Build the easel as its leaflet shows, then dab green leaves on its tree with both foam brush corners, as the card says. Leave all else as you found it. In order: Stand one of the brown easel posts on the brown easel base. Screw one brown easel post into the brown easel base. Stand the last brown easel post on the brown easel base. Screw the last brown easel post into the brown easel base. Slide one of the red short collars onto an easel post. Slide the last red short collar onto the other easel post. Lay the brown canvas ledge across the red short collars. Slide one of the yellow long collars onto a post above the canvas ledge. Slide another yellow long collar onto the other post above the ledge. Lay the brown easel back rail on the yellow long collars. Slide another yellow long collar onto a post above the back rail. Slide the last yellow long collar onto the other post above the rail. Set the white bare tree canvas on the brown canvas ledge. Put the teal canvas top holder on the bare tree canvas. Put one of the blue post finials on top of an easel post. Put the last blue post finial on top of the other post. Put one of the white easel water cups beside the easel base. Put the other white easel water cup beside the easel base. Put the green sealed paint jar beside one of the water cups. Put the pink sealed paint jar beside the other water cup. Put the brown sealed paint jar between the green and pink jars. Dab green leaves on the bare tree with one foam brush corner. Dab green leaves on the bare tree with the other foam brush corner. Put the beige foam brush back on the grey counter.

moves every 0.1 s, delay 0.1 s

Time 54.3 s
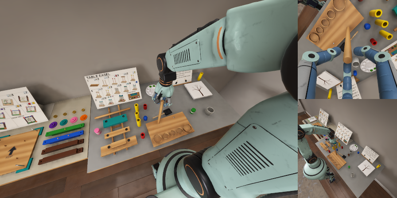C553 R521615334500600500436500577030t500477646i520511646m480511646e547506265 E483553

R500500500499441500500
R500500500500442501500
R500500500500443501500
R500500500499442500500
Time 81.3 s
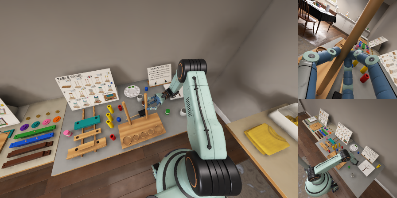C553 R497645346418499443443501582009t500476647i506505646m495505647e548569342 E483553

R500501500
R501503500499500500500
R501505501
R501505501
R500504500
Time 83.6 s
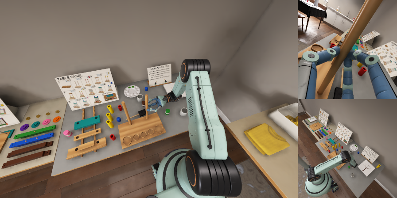C553 R498648346410499456456502590009t500476647i506504646m495504646e551569342 E483553

R500500498500509500500
R500500498500509500500
R500500498500509500500
R500499499500507500500
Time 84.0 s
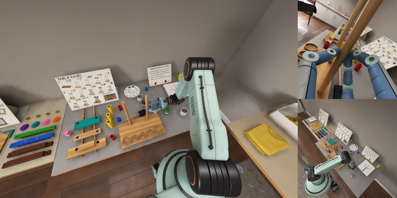C553 R499648346405499469469502595009t500476647i506504646m495504646e554566341 E483553

R499497499500504500500
R499497499500502500500
hold
hold
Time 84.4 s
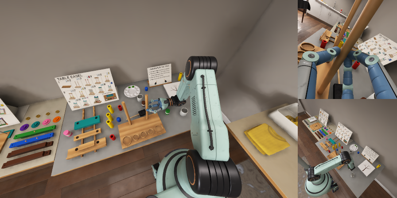C553 R499648346403499474474502597009t500476647i505504646m495504647e556565340 E483553

hold
hold
R500500500500500500500
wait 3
R500500500500500500500
hold
hold
Ri487491490
Rt500511496i491493493m510492492
R499499500t500503499i499498498m502498498
R499499499499501500500t500499500i503501500m497501500
R499499499t500497499i505502500m495502500
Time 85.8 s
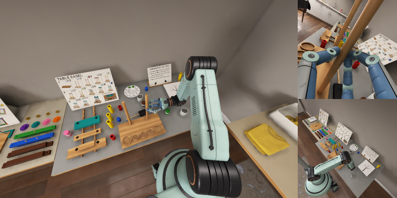C553 R499648346403500474474501597010t500476647i506505646m494505646e556565340 E483553

Rt500495499i507503500m492503500
Rt500488500i520510501m479510500
Rt500492500i516508501m481509500
Rt500499500m488506500
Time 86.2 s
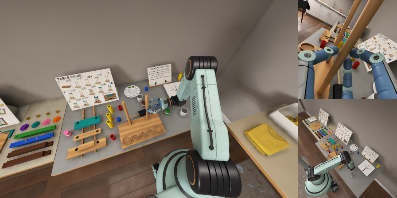C553 R499648346403499475475502597027t500469646i515509646m486509646e556564340 E483553

Rt500506500i503501500m497501500
Rt500507500
hold
Rm501500500
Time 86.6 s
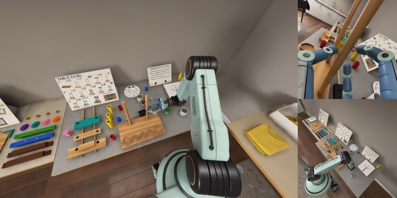C553 R499648346403499475475502597043t500470647i525514647m474514646e556565340 E483553

Ri499500500m501500500
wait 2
R509498503t500504500i496498500m504498500
R518496505t500501500i498499500m501499500
R521495505502499499500t500505499i493496498m507496498
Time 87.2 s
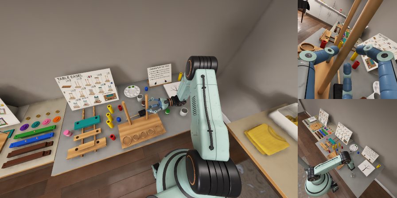C553 R500647346403499475475502597039t500473646i524514647m476514646e557564340 E483553

R518494504506499497500t500502499i498499499m502499499
R516489502511497493500t500507498i492496497m507496497
R514482499515494489500t500501500i499499500m501500500
R512476498518490486500t500504499i494497498m506497498
